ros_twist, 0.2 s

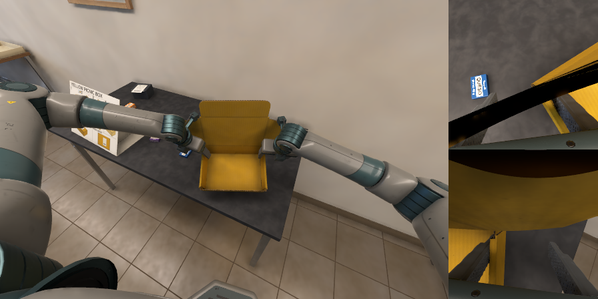R 678 -43 134, 48 10 -87, 15 -99 -3, 87. L 624 274 132, 47 -5 -88, -19 -98 -4, 90. Base. Head 15 46. Camera 134 23 709, 67 18 -72, 26 -97 0

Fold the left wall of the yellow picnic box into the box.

right_twist: {linear: {x: -0.114, y: 0.293, z: 0.020}, angular: {x: 0.11, y: 0.02, z: 0.44}}
right_gripper: {position: 0.072}
left_twist: {linear: {x: 0.049, y: -0.207, z: 0.046}, angular: {x: -0.16, y: -0.16, z: 0.84}}
left_gripper: {position: 0.069}
cmd_vel: {linear: {x: 0.000, y: 0.000}, angular: {z: 0.00}}
head: {pan: 0.00, tilt: 0.00}
